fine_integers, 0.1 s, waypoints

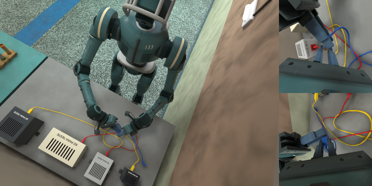R 517 70 107, 9 76 -64, 32 -63 -70, 15. L 539 94 105, 50 -46 -74, -57 47 -68, 17. Base. Camera 672 79 1091, -41 3 -91, -33 93 18
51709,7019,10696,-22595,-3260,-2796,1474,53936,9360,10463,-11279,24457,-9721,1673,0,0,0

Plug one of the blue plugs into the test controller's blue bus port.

51708,7091,10719,-22593,-3254,-2803,0,53736,9561,10663,-11279,24452,-9729,3073,-1,4,4
